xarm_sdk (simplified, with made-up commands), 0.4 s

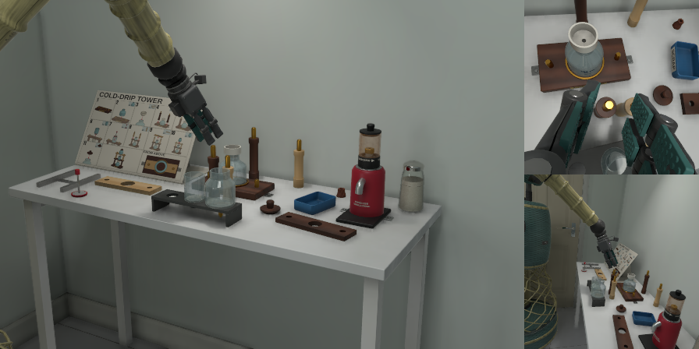R 788 -109 203, 51 7 -86, 15 -99 1, 37. Camera 122 -1739 631, 43 85 -30, 89 -45 0
arm.set_servo_cartesian([787.8, -109.3, 202.9, 179.6, -30.9, 8.7])
arm.set_gripper_position(284)

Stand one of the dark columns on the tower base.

arm.set_servo_cartesian([790.8, -108.7, 197.6, 179.5, -31.0, 8.8])
